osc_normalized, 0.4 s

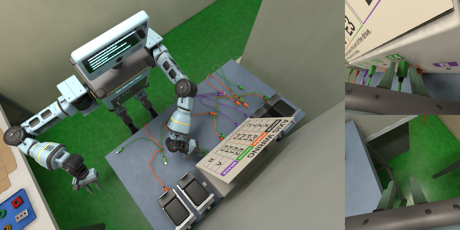R 428 -482 142, 55 -15 -82, -26 -97 0, 31. L 662 107 101, 66 60 -45, 1 -61 -79, 31. Base. Camera 800 -163 1198, -37 23 -90, 64 76 -7

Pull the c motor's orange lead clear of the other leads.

[-0.011, 0.431, 0.054, -0.002, 0.067, 0.726, 0.43, -0.047, -0.024, 0.019, 0.000, 0.000, 0.000, 0.43, 0.001, -0.001, 0.000]
